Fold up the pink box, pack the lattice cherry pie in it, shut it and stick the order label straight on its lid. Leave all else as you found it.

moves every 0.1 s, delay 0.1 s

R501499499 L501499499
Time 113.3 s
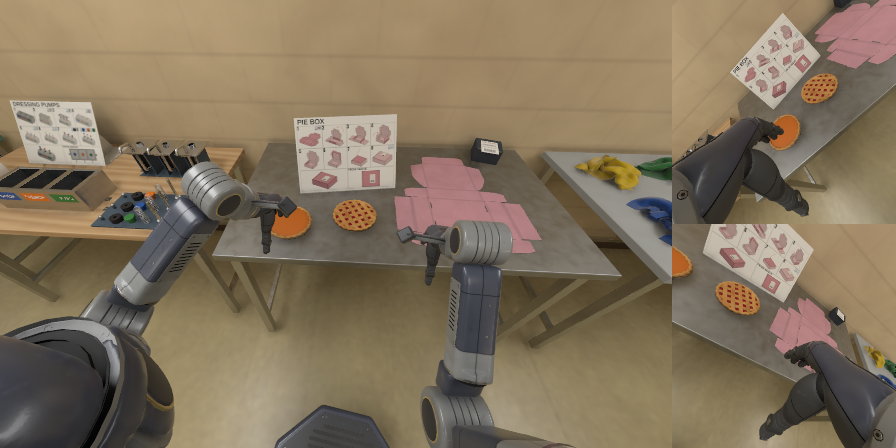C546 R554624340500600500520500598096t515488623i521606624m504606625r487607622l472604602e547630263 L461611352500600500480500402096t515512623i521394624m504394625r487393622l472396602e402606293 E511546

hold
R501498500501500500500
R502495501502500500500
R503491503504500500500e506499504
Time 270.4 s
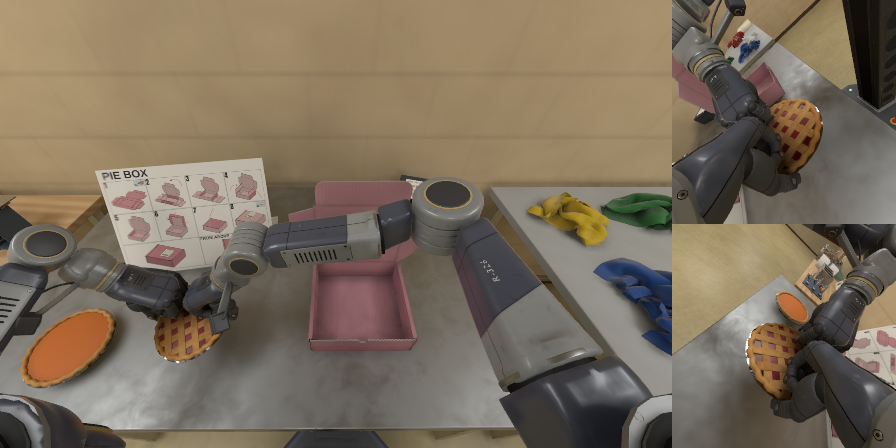C545 R436628310500600500400500499000t513521625i520533577m506534578r491530585l479540596e538563318 L412627309500600500400500499000t519479625i520467576m506466578r491469585l479460595e378593240 E500545

Rt517506499 Lt507492499
Rt517506498
Lt501492499
Rt501507499 Lt497492499
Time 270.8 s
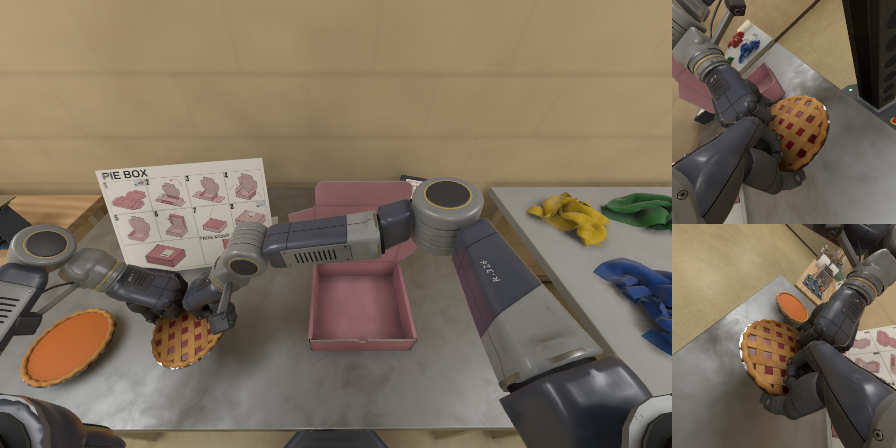C545 R435628310500600500400500499000t534520624i520533577m506534578r491530585l479540596e538563318 L412627309500600500400500499000t526479625i520467576m506466578r491469585l479460595e378593240 E500545

Rt491508500 Lt494492499
Lt493492499
hold
hold
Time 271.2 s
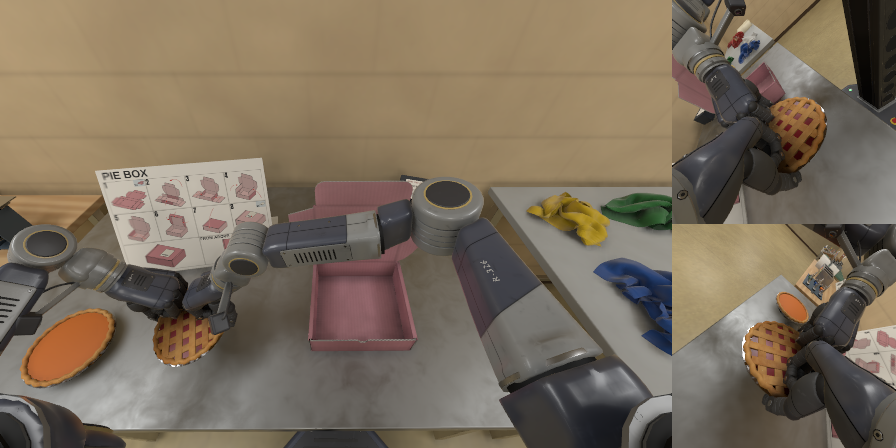C545 R435628310500600500400500499000t526520625i520533577m506534578r491530585l479540596e538563318 L412627309500600500400500499000t519478626i520467576m506466578r491469585l479460595e378593240 E500545

Lt503493499
Lt507494499
R510496502 L514497501
R528495505 L531496505t506494498
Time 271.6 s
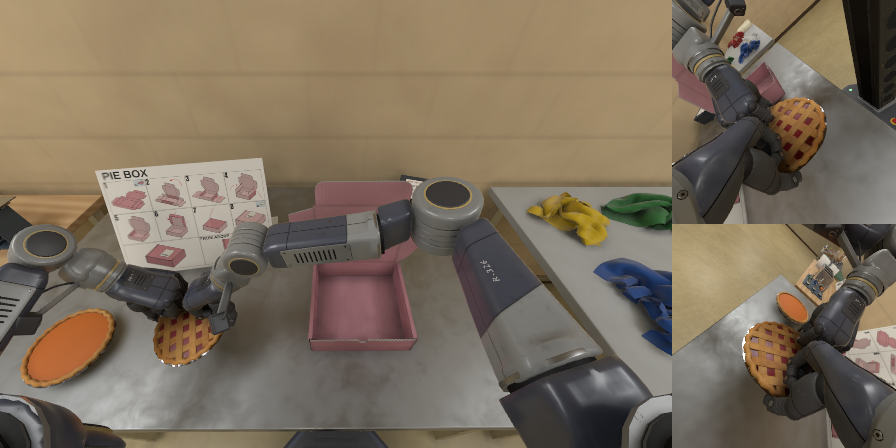C545 R437627310500600500400500499000t525521625i520533577m506534578r491530585l479540596e540563319 L414627310500600500400500499000t523479626i520467576m506466578r491469585l479460595e378594241 E500545

R540495508 L543496508t504493498e501502519
R543495509 L546495509t502493499e501501522
R542495508 L545495508t500493499e502502524
R541495507 L544496507t497493499e503502526
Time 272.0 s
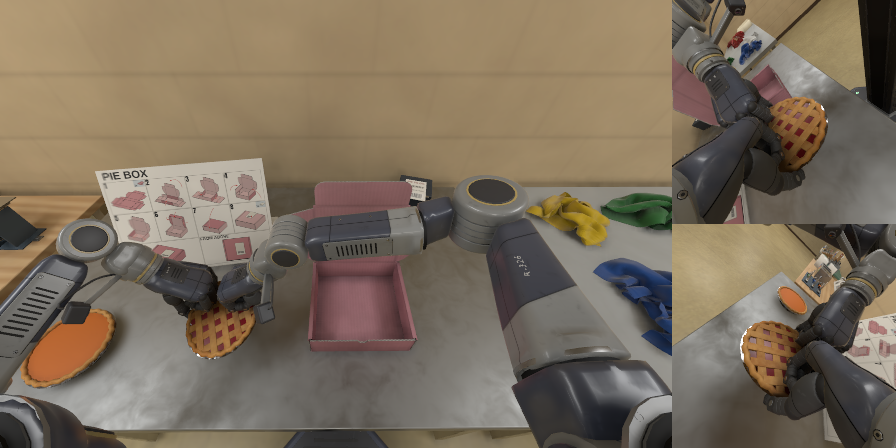C545 R455626314500600500400500499000t525521625i520533577m506534578r491530585l479540596e558563319 L431626314500600500400500499000t525478625i520467576m506466578r491469585l479460595e378595249 E500545

R541495507 L544496507t495493499e504501528
R541496508 L544496508t494493499e506501531
R541497509 L545497509t495493499e507500533
R542498509 L545498509t498493499e509499535
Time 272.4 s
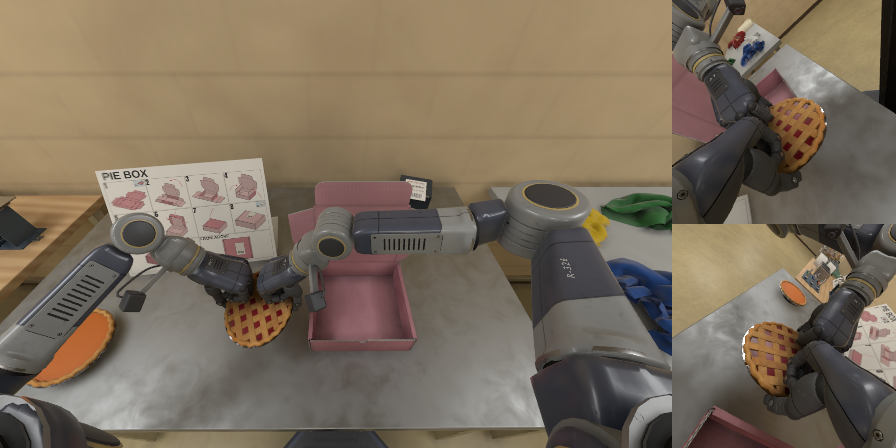C545 R471626318500600500400500499000t525521625i520533577m506534578r491530585l479540596e572563316 L447626317500600500400500499000t519478625i520467576m506466578r491469585l479460595e380595258 E500545

R542498509 L544499509t502493499e512499535
R541499509 L544499509t506494499e515499536
R541500509 L544500509t507495499e517498536
R541500510 L544500509t507495499e519498536
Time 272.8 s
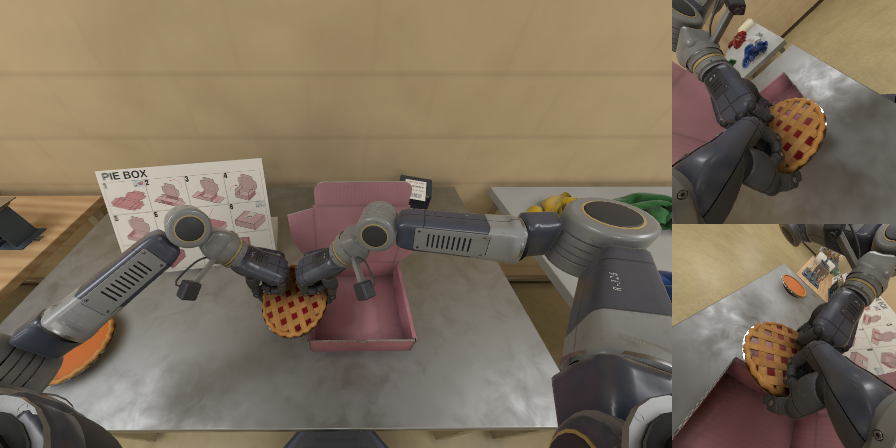C545 R491626323500600500400500500000t525521625i520533577m506534578r491530585l479540596e592566306 L468626322500600499400500499000t522478625i520467576m506466578r491469585l479460595e386595277 E500545

R541499510 L544500510t505495499e522497536
R541500509 L544499510e524497535
R541500509 L543499510t499495499e526496533
R540500509 L543500510t496495500e528496531
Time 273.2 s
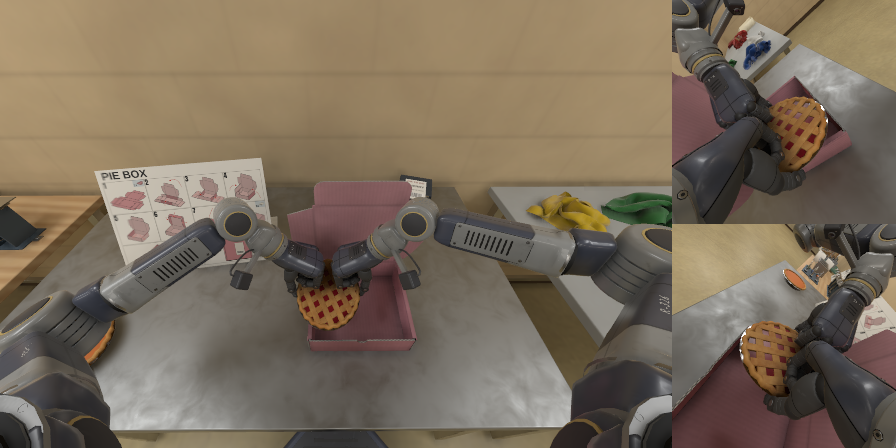C545 R507627327500600500400500499000t525522625i520533577m506534578r491530585l479540596e602568298 L484627326499600499400499500000t527479625i520467576m506466578r491469585l479460595e393594288 E500545

R536500507 L539501507t493495500e527496526
R529502504 L532502504t493494499
R518502501 L521501501t494494499
R506500499
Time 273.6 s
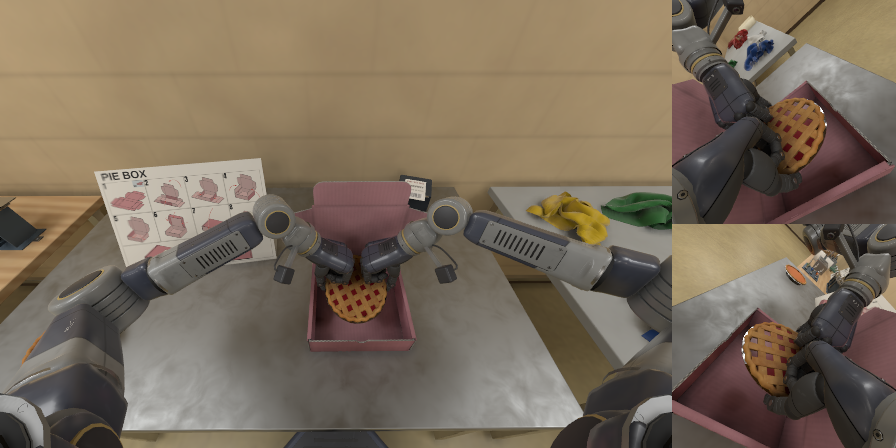C545 R522628330500600500400500499000t525522625i520533577m506534578r491530585l479540596e609571289 L498628330499600499400499499000t519479625i520467576m506466578r491469585l479460595e404592299 E500545

Lt502495500
Lt506496500
L501498499t509496499
Lt508496499
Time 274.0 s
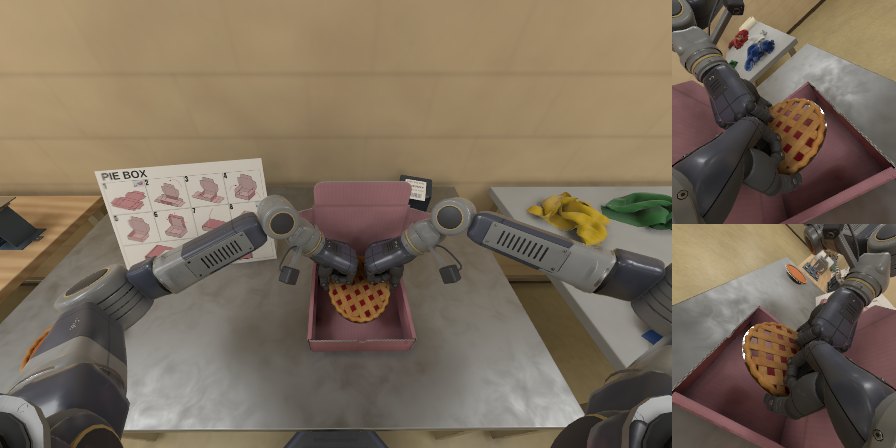C545 R523628330500600500400500499000t525522625i520533577m506534578r491530585l479540596e611571287 L499628330500600500400500499000t520481626i520467576m506466578r491469585l479460595e405593300 E500545

Lt507496499
Lt503496500
Lt498496500
Lt493495500
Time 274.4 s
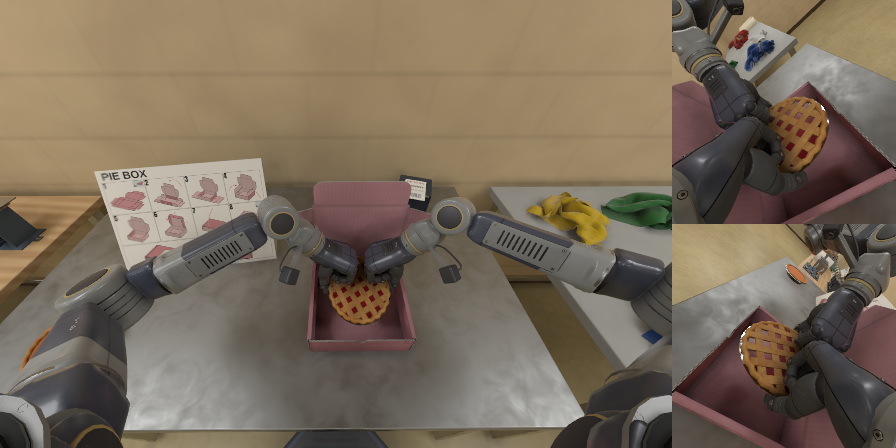C545 R523628330500600500400500499000t525523625i520533577m506534578r491530585l479540596e610571287 L499629330500600500400500499001t527482625i520467576m506466578r491469585l479460595e405593300 E500545

Lt490494499
Lt490494499
Lt492494499
Lt498495500
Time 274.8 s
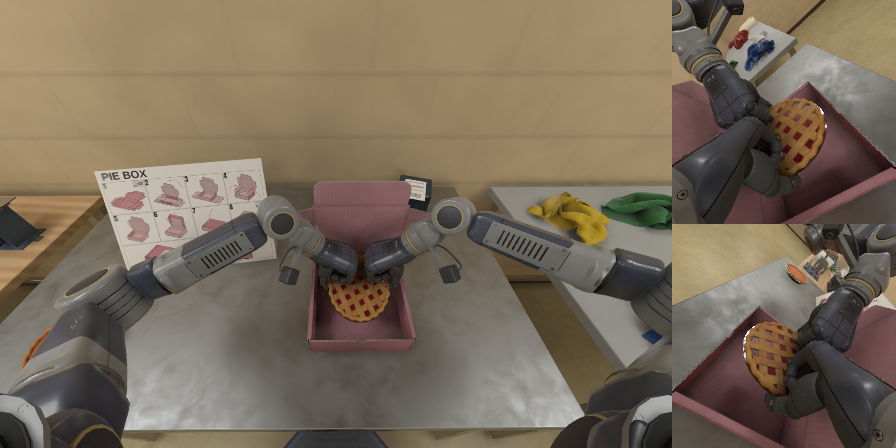C545 R523628330500600500400500499000t525523625i520533577m506534578r491530585l479540596e610571287 L499629330500600500400500499000t516481625i520467576m506466578r491469585l479460595e405593300 E500545

Lt505496500
Lt510497500
R499506498 L501505499t509497500
R499520497 L501518498t508496499
